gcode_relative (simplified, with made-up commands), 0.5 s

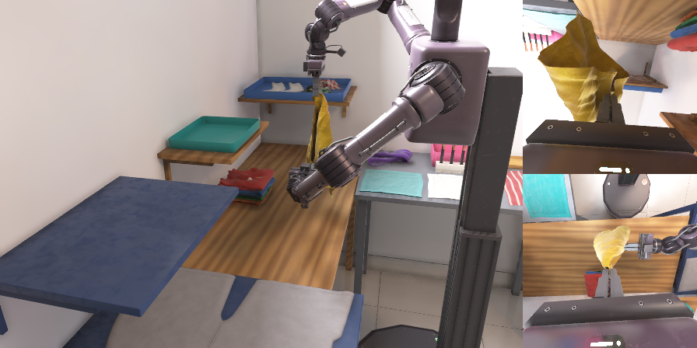R 447 -196 1268, 0 0 -100, -5 100 0, 2. L 450 -133 1006, -1 -100 -1, 100 -1 -1, 2. Base. Camera 166 1373 1624, 28 -88 -39, -96 -29 -3

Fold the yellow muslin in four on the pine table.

T1 G91 G1 X0.0 Y0.3 Z0.0 A0.0 B0.0 C0.0 S0.0
T2 G91 G1 X4.9 Y29.9 Z8.9 A2.3 B0.2 C0.1 S5.0
